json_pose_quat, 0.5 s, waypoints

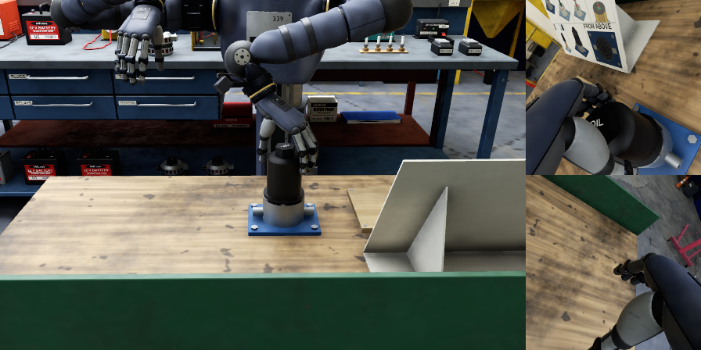R 472 -190 290, 0 0 -100, 100 0 0, 96, tips 15 -12 123, 21 106 124, 4 106 125, -13 107 122, -28 104 102. L 549 119 139, 0 0 -100, -30 -95 0, 80, tips 15 1 125, 21 -94 126, 4 -95 126, -13 -94 122, -28 -96 107. Camera 1455 265 551, -88 -18 -43, -21 98 1
{"right": {"position": [0.472, -0.190, 0.290], "rotation": [0.000, 0.707, 0.707, 0.000], "gripper": 0.096, "thumb": [0.015, -0.012, 0.123], "index": [0.021, 0.106, 0.124], "middle": [0.004, 0.106, 0.125], "ring": [-0.013, 0.107, 0.122], "little": [-0.028, 0.104, 0.102]}, "left": {"position": [0.549, 0.119, 0.139], "rotation": [0.000, 0.988, -0.153, 0.002], "gripper": 0.080, "thumb": [0.015, 0.001, 0.125], "index": [0.021, -0.094, 0.126], "middle": [0.004, -0.095, 0.126], "ring": [-0.013, -0.094, 0.122], "little": [-0.028, -0.096, 0.107]}}

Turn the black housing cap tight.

{"left": {"position": [0.550, 0.120, 0.140], "rotation": [-0.002, 0.989, 0.146, 0.001], "index": [0.021, -0.095, 0.126], "ring": [-0.013, -0.095, 0.122], "little": [-0.028, -0.096, 0.106]}}
